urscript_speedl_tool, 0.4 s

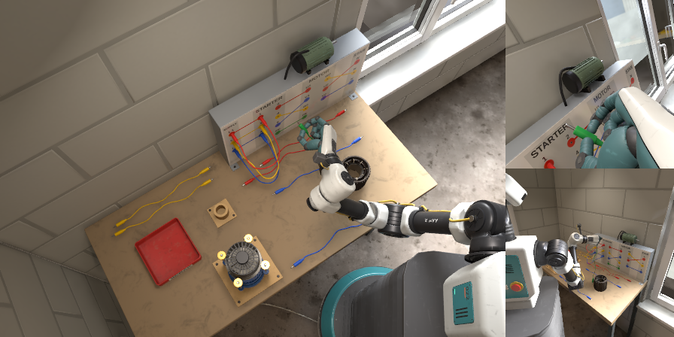R 96 1081 582, -67 45 59, 57 -19 80, 1, tips 19 34 106, 19 55 108, 6 45 63, -10 43 56, -22 42 51. Base. Camera 1418, -4 92 39, 100 5 0

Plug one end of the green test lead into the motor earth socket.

speedl(in_tool([-0.002, 0.007, 0.004, 0.00, 0.00, 0.01]), a=5)
rq_move(255)
set_thumb([0.000, 0.000, 0.000])
set_index([0.000, 0.000, 0.000])
set_middle([0.000, 0.000, 0.000])
set_ring([0.000, 0.000, 0.000])
set_little([0.000, 0.000, 0.000])
set_base([0.000, 0.000, 0.000])
